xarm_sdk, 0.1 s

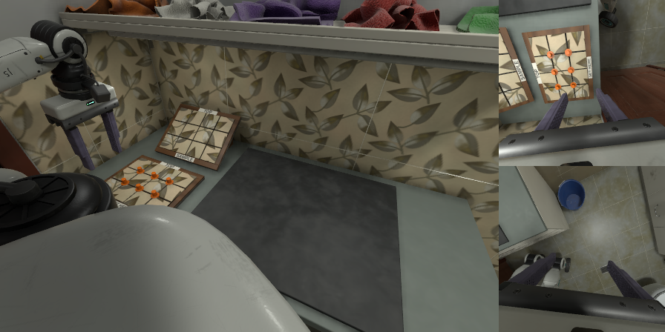R 419 -336 219, 0 0 -100, 0 -100 0, 128. L 70 663 148, -8 13 -99, -84 -54 0, 70. Base. Head 56 38. Camera 118 72 476, 44 65 -62, 83 -56 0
right.set_servo_cartesian([419.3, -336.0, 219.4, -180.0, 0.0, -0.1])
right.set_gripper_position(850)
left.set_servo_cartesian([70.4, 662.8, 148.5, -179.7, 8.8, -57.5])
left.set_gripper_position(464)
base.move(0.0, 0.0, 0.0)
head.move(56.0, 38.0)

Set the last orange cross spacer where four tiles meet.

finish()
